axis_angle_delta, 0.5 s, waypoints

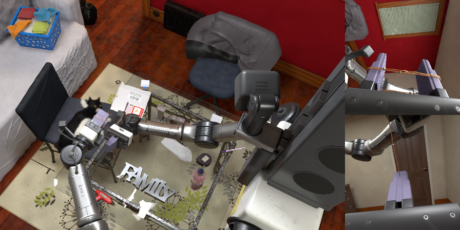R 594 43 1343, 0 91 42, 100 0 0, 0. L 625 7 1484, 0 -100 2, -26 2 96, 54. Base. Camera 191 420 2482, 19 -47 -86, -88 -46 6

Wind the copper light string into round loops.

right position: 0.0 0.0 -0.1; rotation: -0.49 -0.06 -0.87 0.5
left position: 0.0 0.0 0.0; gripper: 5.4
base: 0.0 0.0 0.0
